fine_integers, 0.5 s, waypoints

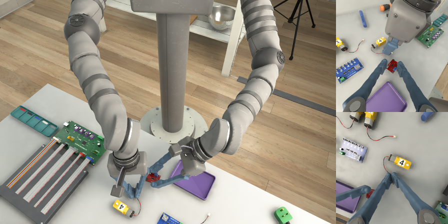R 728 -47 16, 20 3 -98, 17 -99 0, 0. L 684 15 45, 22 -70 -68, -95 -30 0, 31. Camera 957 89 724, -61 -8 -79, -11 99 -1
72812,-4723,1621,-30981,-2636,-3235,0,68426,1529,4526,20248,-14898,8859,3054

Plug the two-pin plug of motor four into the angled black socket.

72812,-4691,1419,-30987,-2647,-3252,0,65430,2451,5487,23159,-11420,10318,2103
